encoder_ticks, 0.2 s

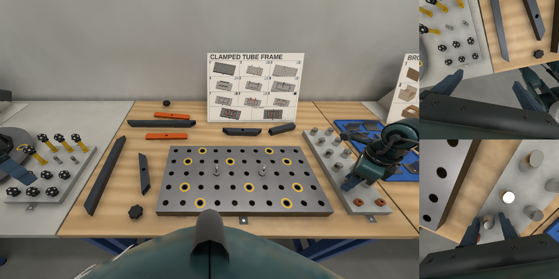R joints 69 83 -85 105 -96 75 -21, 380 -436 893, 0 1 -100, 70 -72 -1, 42. L joints 92 94 -79 119 -84 101 0, 320 431 1054, 0 0 -100, -44 -90 0, 110. Torso joints 421. Base. Head 0 45. Camera 111 0 1351, 71 0 -71, 0 -100 0
2838,2990,1080,3245,956,2906,1804,42,3096,3121,1149,3403,1098,3203,2043,110,421,0,0,2048,2048,2560

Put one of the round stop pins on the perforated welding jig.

2838,2991,1080,3245,956,2906,1804,2,3096,3121,1149,3403,1098,3203,2044,110,421,0,0,2048,2047,2560
